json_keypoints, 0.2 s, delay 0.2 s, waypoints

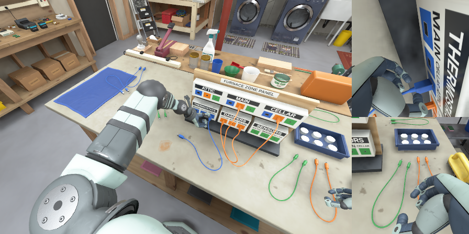R 471 -294 171, 6 62 -78, 84 -45 -30, 20, tips 13 17 91, 14 62 92, 5 37 62, -8 34 55. L 650 159 75, 64 -76 -11, 17 0 99, 14, tips 15 -21 91, 14 -57 91, 5 -37 60, -8 -34 57. Base. Head 32 49. Camera 122 40 680, 56 35 -75, 53 -85 0
{"right": {"points": [463.9, -368.9, 265.3, 453.7, -285.5, 177.3, 487.4, -303.4, 165.5], "thumb": [13.3, 16.8, 90.5], "index": [13.7, 62.0, 91.6], "middle": [5.2, 36.7, 61.9], "ring": [-8.5, 33.9, 55.4]}, "left": {"points": [574.0, 250.2, 88.6, 653.3, 158.6, 92.2, 647.6, 158.7, 58.6], "thumb": [14.9, -20.7, 91.4], "index": [14.4, -57.4, 91.3], "middle": [5.1, -37.4, 59.8], "ring": [-8.1, -34.2, 56.7]}, "base": [0.0, 0.0, 0.000], "head": [0.560, 0.849]}

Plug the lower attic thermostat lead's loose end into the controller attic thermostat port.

{"right": {"points": [447.5, -339.8, 187.2, 455.6, -267.6, 89.6, 491.7, -285.2, 87.8], "thumb": [13.3, 16.6, 90.6], "index": [13.3, 62.2, 91.8], "middle": [6.0, 36.7, 61.6], "ring": [-8.5, 33.9, 55.5]}, "left": {"points": [504.4, 269.0, 89.7, 583.6, 177.5, 92.9, 578.5, 177.5, 61.4], "thumb": [14.6, -22.3, 90.5], "index": [14.4, -58.0, 91.2], "middle": [5.1, -36.4, 62.6], "ring": [-8.2, -33.5, 56.6]}, "base": [0.1, 0.2, 0.001], "head": [0.557, 0.850]}
